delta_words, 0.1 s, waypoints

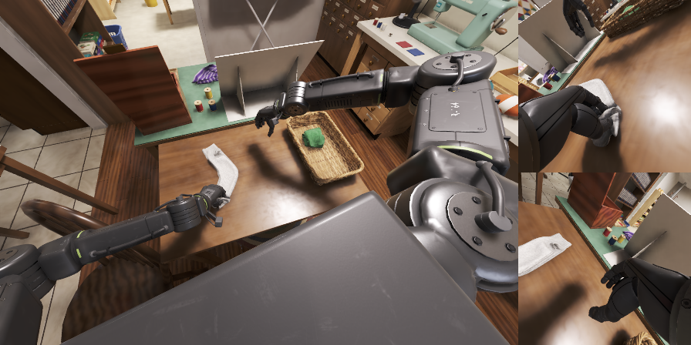R 19 491 477, -8 99 -7, -67 0 75, 43, tips 12 11 105, 18 67 105, 3 67 105, -10 68 102, -23 70 92. L -137 594 231, 7 100 5, -24 6 -97, 0, tips 15 -38 101, 18 -51 105, 3 -49 104, -10 -45 102, -24 -47 92. Base. Head -25 59. Camera 608, 0 86 51, 100 0 0

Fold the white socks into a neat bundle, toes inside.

R right 0 open 1t500501500i500500500m500500500r500500500l500500500 L up 8 away 6 tipaway 0t501486494i499513495m500505498r500500500l500501500 B500500500 E505500
